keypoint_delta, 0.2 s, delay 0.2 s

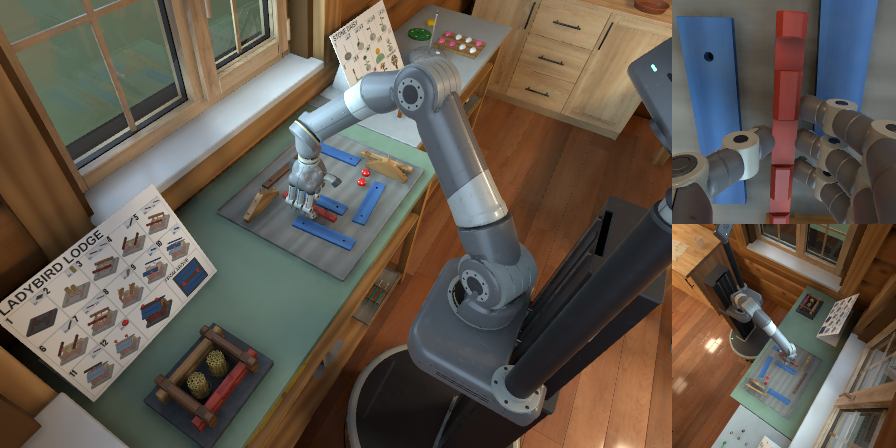R -40 976 929, 0 100 1, -52 1 -85, 14, tips 0 -19 175, 30 18 178, 0 18 178, -30 18 178. Base. Camera 1025, 3 75 66, 100 -4 0

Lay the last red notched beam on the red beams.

R476459419491499489512499509t500522490i500487496m500487495r500488495 B500500500
